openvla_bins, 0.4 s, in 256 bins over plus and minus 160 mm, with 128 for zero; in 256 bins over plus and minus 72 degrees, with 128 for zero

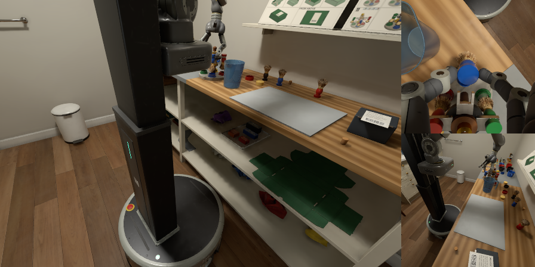R 72 -483 1107, -9 93 36, -99 -14 10, 32, tips 0 -29 176, 30 116 165, 0 27 178, -30 116 164. Base. Camera 1226, 3 -84 -55

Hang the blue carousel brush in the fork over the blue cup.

130 127 147 128 128 128 29 128 128 128 128 128 128 128 128 128 128 128 128 128 128 128
